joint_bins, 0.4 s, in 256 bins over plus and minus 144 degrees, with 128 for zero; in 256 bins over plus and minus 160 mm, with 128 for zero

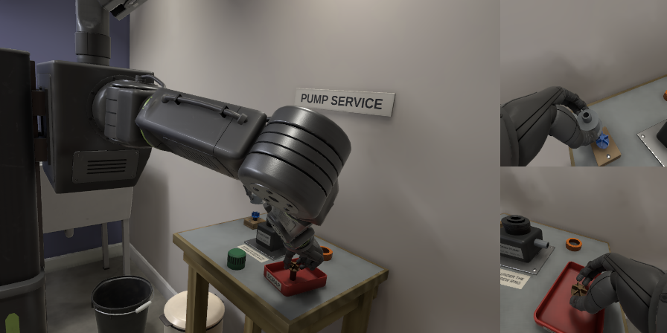R joints 87 83 -124 125 23 -29 100, 425 -277 44, 5 41 -91, 98 -17 -2, 25, tips 13 19 105, 21 56 106, 6 57 106, -8 35 47, -18 35 42. L joints 76 41 -96 103 39 -43 97, 564 52 97, 2 -50 -87, -100 -5 0, 30, tips 13 -18 104, 20 -60 106, 4 -59 106, -9 -36 47, -18 -35 43. Torso joints 737. Camera -112 -748 421, 61 76 -21, 79 -61 9

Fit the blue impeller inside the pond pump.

129 129 128 129 131 127 126 135 127 123 128 128 135 128 128 134 128 128 127 132 128 127 131 128 128 128 128 128 128 128 48 128 128 128 128 128 128 128 128 128 128 128 128 128 128 128 128
